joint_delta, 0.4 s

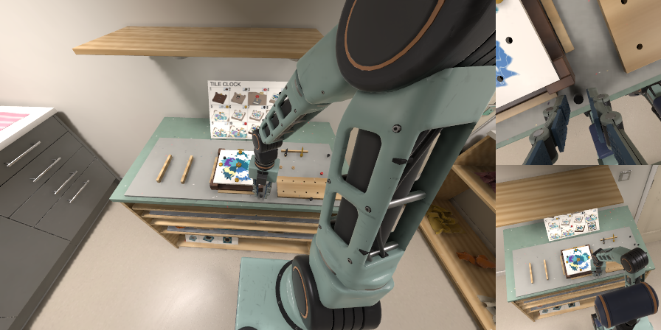R joints -6 15 13 133 -7 32 35, 350 107 912, -1 -1 -100, -16 -99 1, 27. Torso joints 358. Base. Camera -2 140 1491, 65 4 -76, 6 -100 0

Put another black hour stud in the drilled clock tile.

R498509497502495489504500 B500500500
